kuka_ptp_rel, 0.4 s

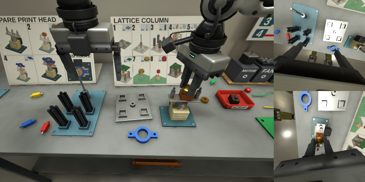R joints 124 32 -113 107 -63 79 130, 402 -108 147, 0 0 -100, 90 44 0, 26. L joints 121 43 -98 113 116 -94 75, 369 148 196, 0 0 -100, 10 -99 0, 108. Torso joints 367. Base. Head 7 43. Camera 122 10 384, 72 9 -69, 12 -99 0

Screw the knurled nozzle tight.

R: PTP_REL {A1 2.17, A2 -0.83, A3 -2.75, A4 0.06, A5 1.71, A6 -1.95, A7 18.86}
R: GRIP(0.0)
